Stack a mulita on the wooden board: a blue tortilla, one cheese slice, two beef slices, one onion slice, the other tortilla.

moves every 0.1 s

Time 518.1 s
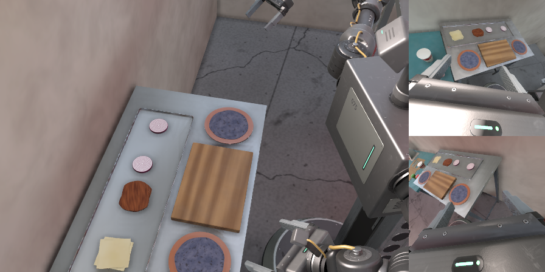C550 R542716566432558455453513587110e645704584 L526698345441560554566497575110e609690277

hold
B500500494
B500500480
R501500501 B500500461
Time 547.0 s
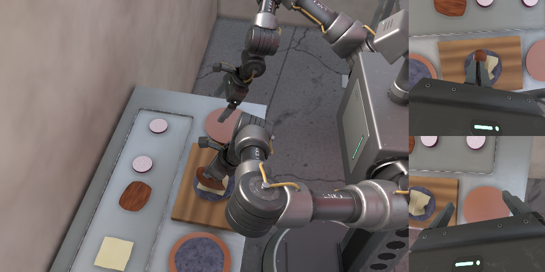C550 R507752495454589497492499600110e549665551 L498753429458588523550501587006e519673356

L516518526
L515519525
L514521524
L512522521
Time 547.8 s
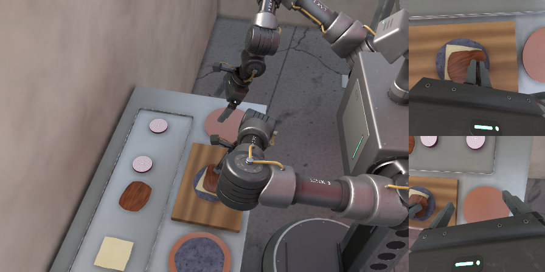C550 R507752495454589497492499600110e549665551 L506768442459588523550501587006e515683374

L499511497
L499508499500500500524
L500504500
L500503500
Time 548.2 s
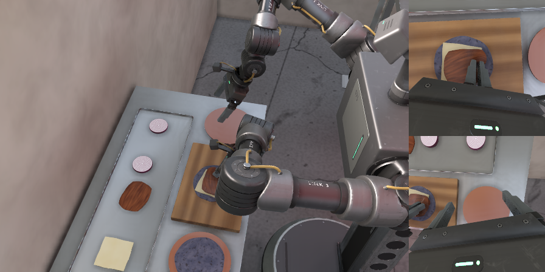C550 R507752495454589497492499600110e549665551 L505772441458588523550500587008e515686373

hold
hold
hold
hold
hold
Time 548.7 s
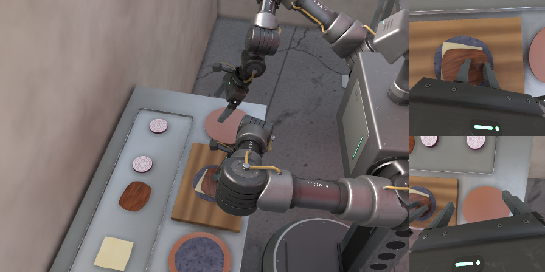C550 R507752495454589497492499600110e549665551 L505772441458588523550500587030e514686373

R500500500
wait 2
L495488502
L487477503
L472473506501500501500
L459481509501499502540e502492495
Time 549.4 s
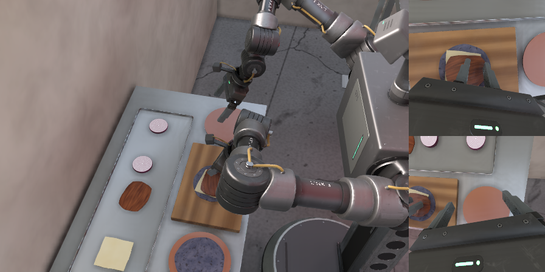C550 R507752495454589497492499600110e549665551 L502767442458588523550501587030e515682371

L449487511502498503540e501497500
L445492512502498503540
L445497512502499503540
L445500512501499503527
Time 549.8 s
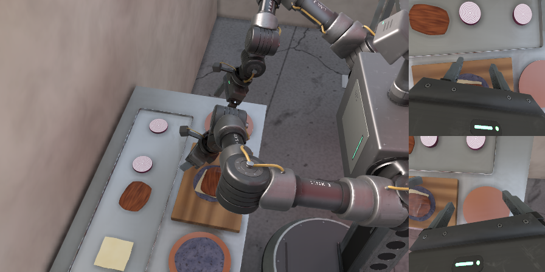C550 R507752495454589497492499600110e549665551 L483762447455586525548500588060e515683372

L445503512501498504500
L444505512502498504500
L446510512502498504500
L447513511502498504500
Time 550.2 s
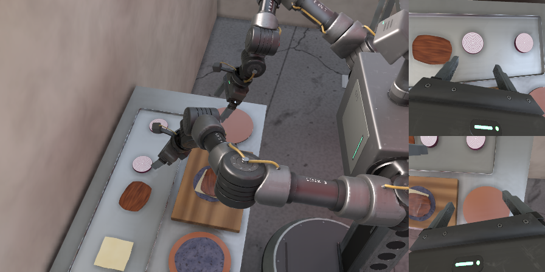C550 R507752495454589497493499600110e549665551 L458763452451583525546500589079e514689380

L454519511
L463523508501499502500
L477524506501499502500
L489522503
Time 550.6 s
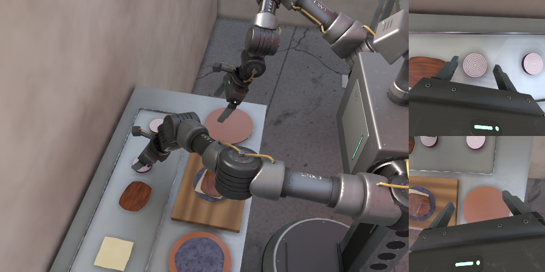C550 R507752495454589497492499600110e549665551 L443771456448582526545500589079e515698390

L497515501
hold
hold
hold
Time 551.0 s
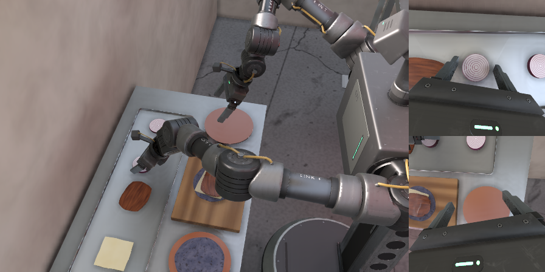C550 R507752495454589497492499600110e549665551 L442775456448581526544500590079e515701391

L501505500
L502509499
L502510499
L500506499
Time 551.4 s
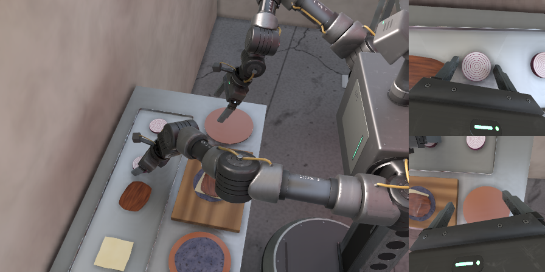C550 R507752495454589497492499600110e549665551 L443778456448581526544500590079e514702390

hold
hold
hold
L501501500500500500484
hold
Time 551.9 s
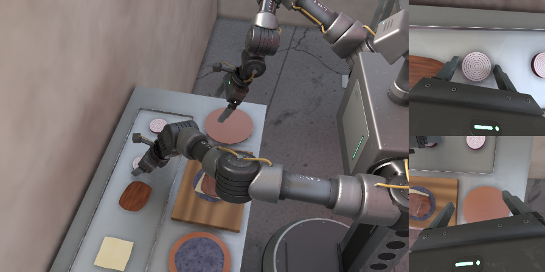C550 R507752495454589497492499600110e549665551 L443778456447581526544500590079e514703390

hold
L500501500
L500501500499500500497
hold
